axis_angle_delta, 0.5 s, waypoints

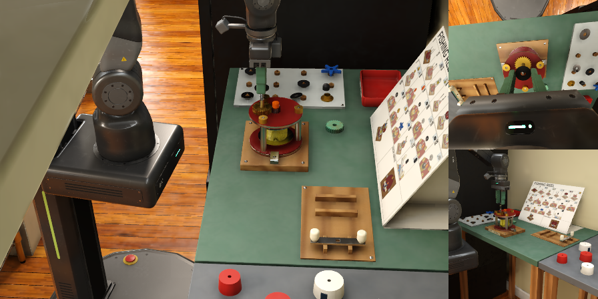R 392 66 173, -1 0 -100, -17 99 0, 32. Base. Camera 729 -1367 1041, -24 78 -58, 96 26 -4

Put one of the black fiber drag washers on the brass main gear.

position: 0.0 0.0 -3.9; gripper: 0.0
base: 0.0 0.0 0.0
